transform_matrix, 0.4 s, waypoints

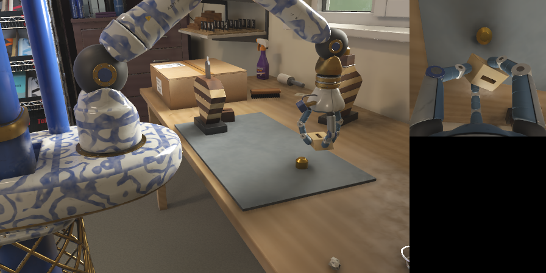R 593 -68 73, 1 3 -100, 27 96 3, 41, tips 0 -21 142, 30 11 145, -30 10 145. Base. Camera 28 -791 431, 29 89 -36, 94 -33 -4
matrix: -0.963 0.268 0.006 0.593 0.269 0.963 0.031 -0.068 0.003 0.032 -0.999 0.073; gripper: 0.041; thumb: 0.000 -0.021 0.142; index: 0.030 0.011 0.145; middle: -0.030 0.010 0.145
base: 0.000 0.000 0.000

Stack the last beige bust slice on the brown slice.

matrix: -0.983 0.182 0.002 0.549 0.182 0.982 0.053 0.054 0.008 0.053 -0.999 0.158; gripper: 0.026; thumb: 0.000 -0.020 0.142; index: 0.011 0.007 0.138; middle: -0.010 0.006 0.138
